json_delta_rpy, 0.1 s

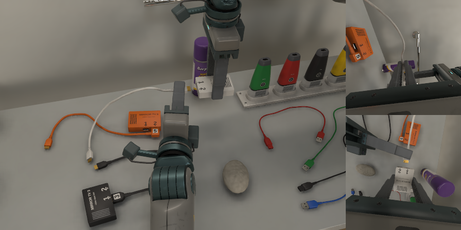R 666 -325 122, 0 0 -100, 61 -79 0, 54. L 730 -275 115, 46 -89 0, 0 0 100, 9. Camera 427 256 662, 36 -60 -72, -86 -52 0

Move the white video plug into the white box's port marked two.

{"right": {"grip": 0.35}, "left": {"position": {"x": -3.8, "y": 0.9, "z": 0.3}, "grip": 0.00}}
